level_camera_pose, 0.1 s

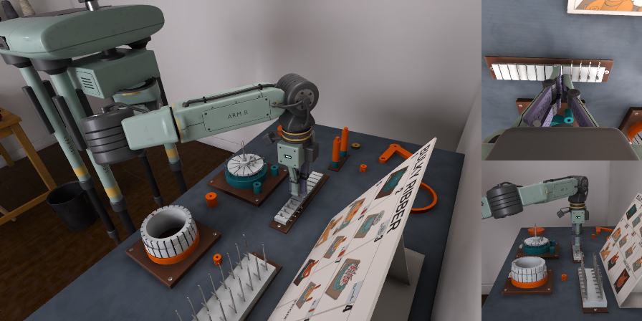R 88 460 541, 0 100 0, -58 0 -81, 1. Base. Camera 516, -6 55 83, 99 11 0
R522615385500600500442500419001 B500500500

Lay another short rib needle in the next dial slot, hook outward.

R518608391500600500463500407000
